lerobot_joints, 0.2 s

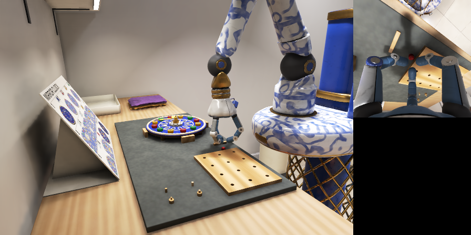R joints 0 20 -1 137 21 24 -110, 372 32 864, 0 14 -99, -1 99 14, 18, tips 0 -17 132, 15 8 133, -15 9 133. Torso joints 532. Base. Camera 741 656 1176, -30 -91 -29, -94 33 -4
{"j1.pos": 0.3, "j2.pos": 20.1, "j3.pos": -0.5, "j4.pos": 136.8, "j5.pos": 20.9, "j6.pos": 24.5, "j7.pos": -110.4, "grip.pos": 13, "thumb_x.pos": 0.0, "thumb_y.pos": -17.1, "thumb_z.pos": 132.1, "index_x.pos": 15.3, "index_y.pos": 8.3, "index_z.pos": 132.6, "middle_x.pos": -14.6, "middle_y.pos": 8.9, "middle_z.pos": 132.6, "t1.pos": 531.9, "forward.pos": 0.0, "left.pos": 0.0, "turn_left.pos": 0.0}

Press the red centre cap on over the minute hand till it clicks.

{"j1.pos": 1.0, "j2.pos": 21.7, "j3.pos": 0.2, "j4.pos": 136.9, "j5.pos": 21.7, "j6.pos": 22.7, "j7.pos": -111.2, "grip.pos": 13, "thumb_x.pos": 0.0, "thumb_y.pos": -17.1, "thumb_z.pos": 132.1, "index_x.pos": 14.8, "index_y.pos": 7.7, "index_z.pos": 132.6, "middle_x.pos": -14.1, "middle_y.pos": 8.3, "middle_z.pos": 132.0, "t1.pos": 531.9, "forward.pos": 0.0, "left.pos": 0.1, "turn_left.pos": 0.0}
